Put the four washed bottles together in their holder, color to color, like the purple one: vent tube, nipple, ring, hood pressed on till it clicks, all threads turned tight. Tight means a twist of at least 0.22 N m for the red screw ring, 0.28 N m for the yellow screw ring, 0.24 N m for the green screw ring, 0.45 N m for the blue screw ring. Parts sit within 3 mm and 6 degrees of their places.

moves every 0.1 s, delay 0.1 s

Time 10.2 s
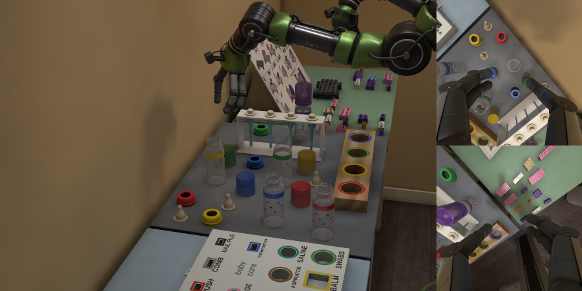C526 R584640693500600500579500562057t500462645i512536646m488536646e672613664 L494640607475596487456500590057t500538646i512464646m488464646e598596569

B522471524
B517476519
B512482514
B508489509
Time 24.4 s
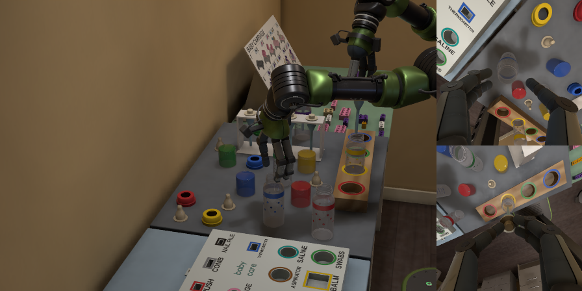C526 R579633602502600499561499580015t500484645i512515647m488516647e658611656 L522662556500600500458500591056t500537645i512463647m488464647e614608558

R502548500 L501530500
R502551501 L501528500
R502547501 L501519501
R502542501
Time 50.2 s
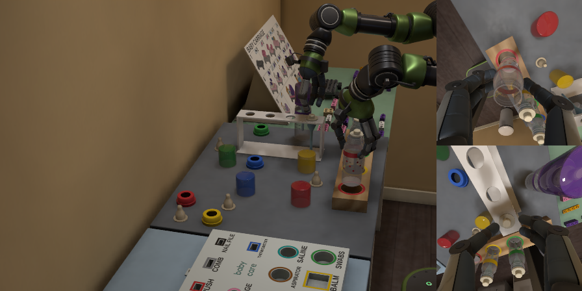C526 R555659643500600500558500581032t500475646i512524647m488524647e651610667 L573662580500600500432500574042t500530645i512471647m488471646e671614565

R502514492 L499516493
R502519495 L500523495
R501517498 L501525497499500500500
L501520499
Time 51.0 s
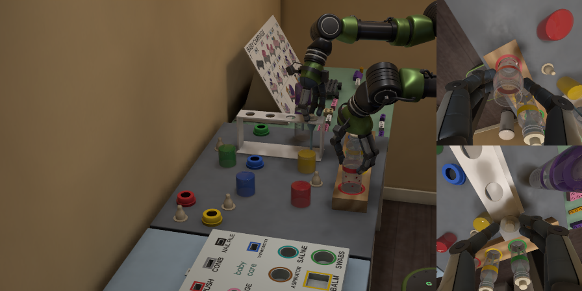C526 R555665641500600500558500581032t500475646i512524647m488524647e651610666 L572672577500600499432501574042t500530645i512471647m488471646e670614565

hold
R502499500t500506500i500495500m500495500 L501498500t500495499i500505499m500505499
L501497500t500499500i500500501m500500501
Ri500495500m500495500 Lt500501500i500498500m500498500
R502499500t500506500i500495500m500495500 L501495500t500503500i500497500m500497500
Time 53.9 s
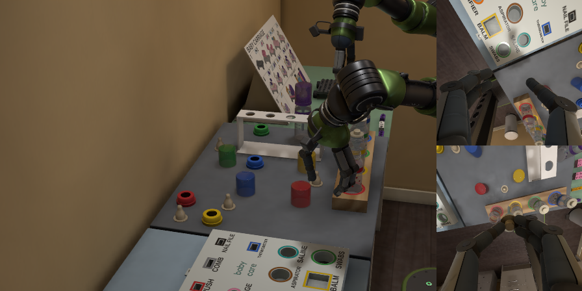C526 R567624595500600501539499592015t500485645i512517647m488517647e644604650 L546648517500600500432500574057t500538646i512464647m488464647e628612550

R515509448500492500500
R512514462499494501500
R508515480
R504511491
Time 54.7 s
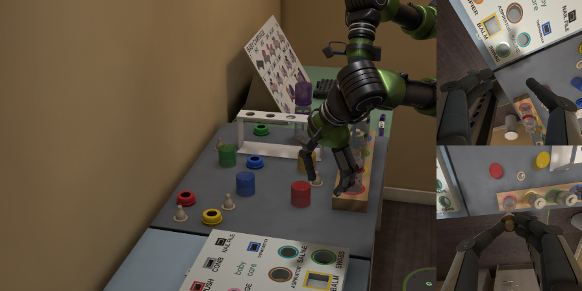C526 R572630577500600500530500595015t500485645i512517647m488517647e644602642 L546648517500600500432500574057t500538646i512464647m488464647e628612550

hold
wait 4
R502499502 L501499502
hold
hold
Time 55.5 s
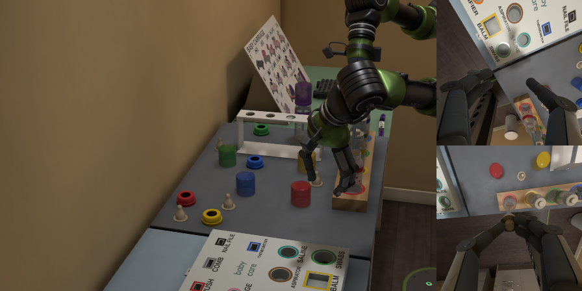C526 R572631577500600500530500595015t500485645i512517647m488517647e644602642 L546648517500600500432500574057t500538646i512464647m488464647e628612550

hold
hold
R502515501500500499500
R502532501500500498500
R502549502
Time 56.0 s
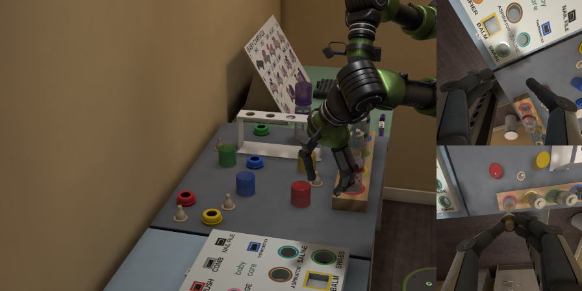C526 R572631577500600500530500595015t500485645i512517647m488517647e645602642 L546648517500600500432500574057t500538646i512464647m488464647e628612551

R502555502499500499500
R502555501
R502551501
R502540501500500500500
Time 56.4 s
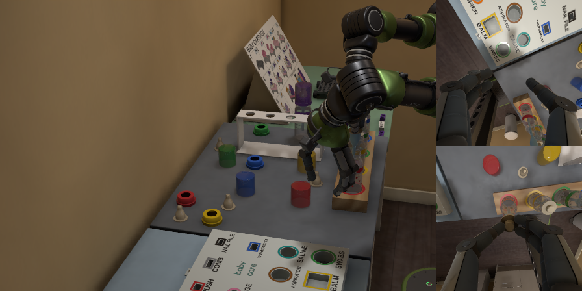C526 R573648578502600500530500595015t500485645i512517647m488517647e647604644 L546648517500600500432500574057t500538646i512464647m488464647e628612551

R501528501
R501515501
hold
hold
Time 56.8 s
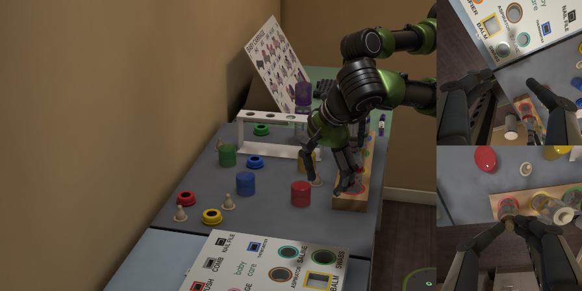C526 R573659578502600500530499595015t500485645i512517647m488517647e648605645 L546648517500600500432500574057t500538646i512464647m488464647e628612551

hold
R501499501t500509496i500492497m500493497 L493501511499500501500t500491500i500508500m500508500
R501498500t500501498i500498498m500498498 L483503523498500502500t500488500i500512500m500512500
R501497500t500493500i500505500m500505500 L471509538497500504500t500488500i500512500
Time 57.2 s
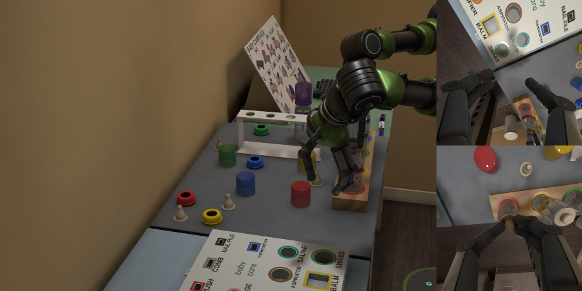C526 R573660578502600500530500595015t500485645i512517647m488517647e648605645 L545649519500600500432500573050t500534646i512467647m488467647e628612551

R501495501t500491500i500507500m500507500 L464514547496500505500t500496498i500504499m500503499
R500482502t500490501i500507501m500507501 L460518552496500506500t500497500i500503500m500503500
R498470505500502500500t500495500i500504500m500504500 L458519554495500506500t500496499i500502499m500503499
R488464515500508501500t500498500 L457519554495500506500t500492498i500506499m500506499
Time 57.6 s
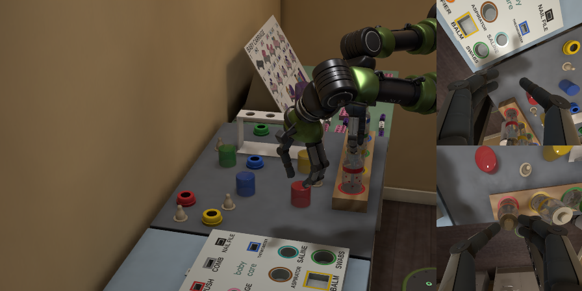C526 R572657578502600500530500595030t500475645i512523647m488523647e648605645 L532653533495600495432500574034t500526645i512475646m488475646e627612555

R477470528500514501500 L457519554495500506500t500499500i500501500m500501500
R468490539500519501500 L456519554495500506500t500502501
R464511545500521501500 L456520555496500506500
R466531544501521501500 L457523554496500506500
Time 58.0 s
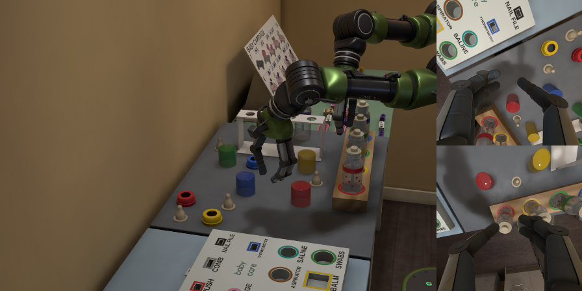C526 R565649586501600499544500590032t500475645i512524646m488524646e646604647 L517660550490599489432501573029t500523645i512477646m488477646e621611559

R471544539501520501500 L458525553496500507500t500501500
R479554530501517501500 L459529551496500507500
R486560522501513501500 L461532548496500506500
R493559513 L468534539496501505500
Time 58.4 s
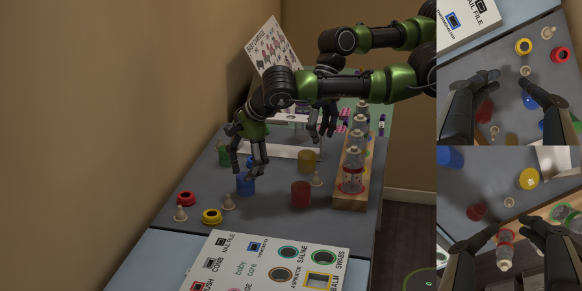C526 R555664598501600500563499578032t500475645i512524646m488524646e643604650 L503669567484597485432500573031t500524645i512477646m488477646e612608564

R497553507 L477534529
R500537503500501501500 L488527517
R501521501 L495517508
R502509500
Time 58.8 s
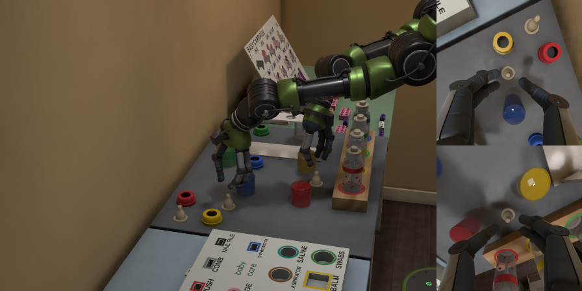C526 R553680601501600501566499575032t500475645i512524646m488524646e641603650 L495680576481596482433501574031t500524645i512477646m488477646e602602568

L501502500
hold
hold
R501499501
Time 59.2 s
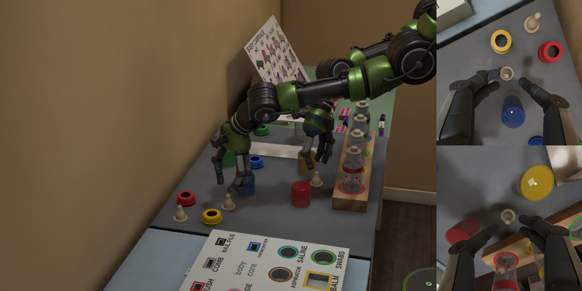C526 R553682601500600501566500575032t500475645i512524646m488524646e640603650 L495681576480596482433500574031t500524645i512477646m488477646e600601568

hold
hold
hold
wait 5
R501503498 L501510499499500501500
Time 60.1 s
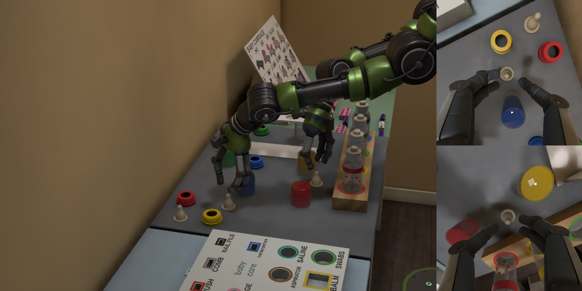C526 R553682601500600501566500575032t500475645i512524646m488524646e640603650 L495681576480596482433500574031t500524645i512477646m488477646e600601568

R502507495499500500500 L502522498
R502516495 L502532498
R501524496 L502533498
R501528499 L501523499
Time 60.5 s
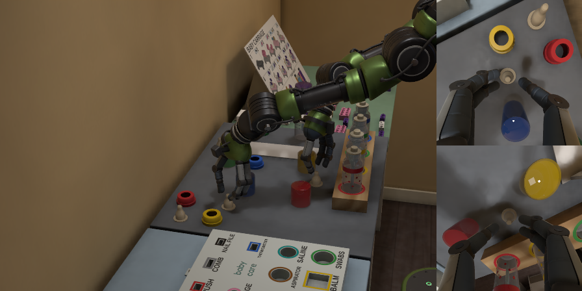C526 R553685599500600500566500575032t500475645i512524646m488524646e639602649 L495689575479596481433500574031t500524645i512477646m488477646e598599568

R501528500 L502512500
R502520501
hold
hold
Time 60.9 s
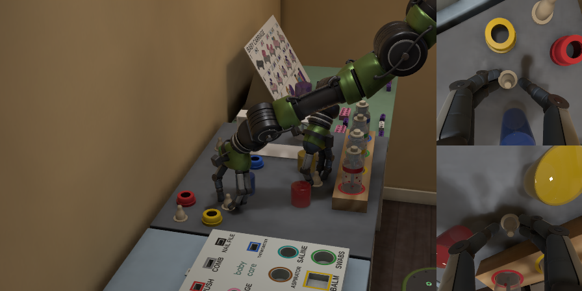C526 R553694599501600500566500575032t500475645i512524646m488524646e635598646 L494693575479596481433500574031t500524645i512477646m488477646e593596568

hold
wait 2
Rt500504500i500495500m500495500 Lt500495500i500504500m500504500
hold
Rt500504500 Lt500495500i500504500m500504500
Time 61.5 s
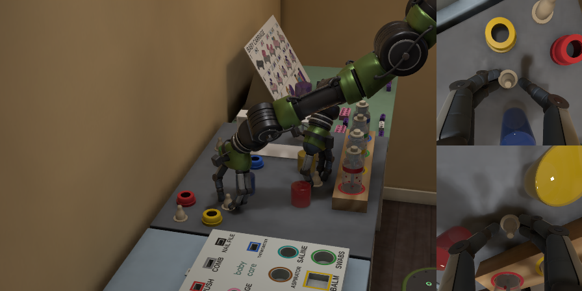C526 R553694599500600500566500575031t500475645i512523646m488523646e634598646 L495693575479596481433500574029t500524645i512477646m488477646e593596568

Rt500504500i500495500m500495500 Lt500495500i500504500m500504500
Rt500504500i500495500m500495500 Lt500495500i500504500m500504500
Rt500504500i500495500m500495500 Lt500495500i500504500m500499500
Rt500501500i500499500m500499500 Lt500501500i500504500
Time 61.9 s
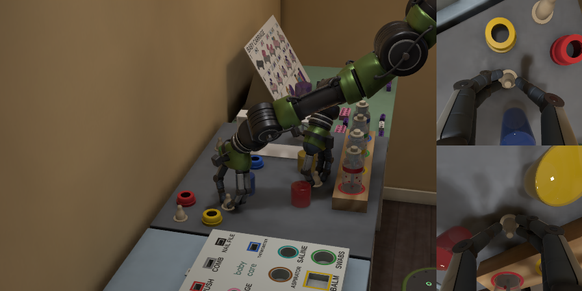C526 R553694599500600500566500575020t500480645i512518647m488518647e634598646 L495693575479596481433500574019t500518646i512482646m488481647e593596569

Rt500505498i500496498m500496498 Lt500498500i500501500m500501500
Rt500509496i500493497m500493497 Lt500494498i500503499m500505499
Rt500510496i500492497m500492497 Lt500490496i500505498m500507498
Ri500491497m500493498
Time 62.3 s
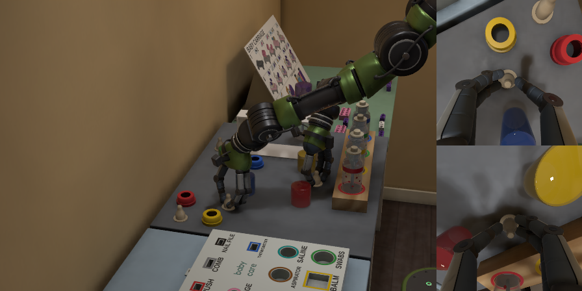C526 R553694599500600500566500575017t500482645i512517646m488516646e634598646 L495693575479596481433500574018t500517646i512483647m488480647e593596568

Rm500493498 Lt500492497i500505498m500508498
Li500506498m500510497
Rt500505499i500495499m500496499 Lt500492497i500508497m500510497
Lt500491497m500510497
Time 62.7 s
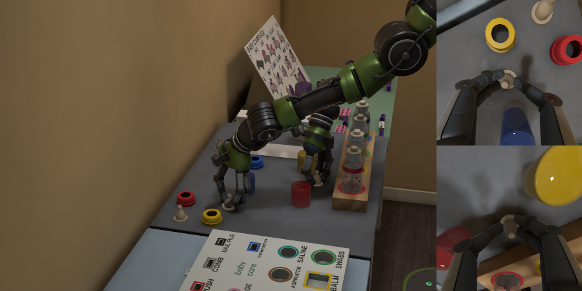C526 R553694599500600500566500575015t500483644i512516646m488515646e634598646 L495693575479596481433500574015t500515645i512484646m488481647e593596569

hold
R501492501i500495498 L506494501
R501479501 L514483501500499500500
R504463503 L525471501500497500500
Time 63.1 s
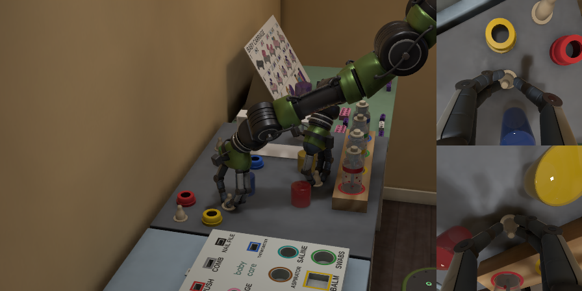C526 R553694599500600500566500575016t500483645i512516646m488516646e634598646 L495693575480596481433500574014t500514645i512484646m488482646e594596569

R510448506 L539461501500496501500
R518441512 L550457501500495501500
R526441519t500507498i500494498m500494498 L557456501500494500500
R532446525500501500500t500508497i500493497 L559457502500494500500
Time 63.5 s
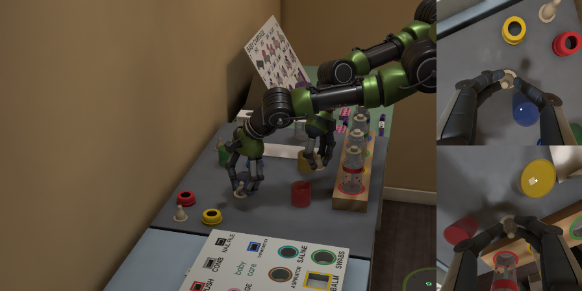C526 R555680600500600499566500575016t500483645i512516646m488516646e643604651 L505683575480596481430500572014t500514645i512484646m488482646e612608568

R537452529i500492497m500493497 L559459502500494499500
R540457532t500509497 L559461502500494499500
R543460534501501499500 L559462502500494499500
R545462535m500493498 L561463502500494500500
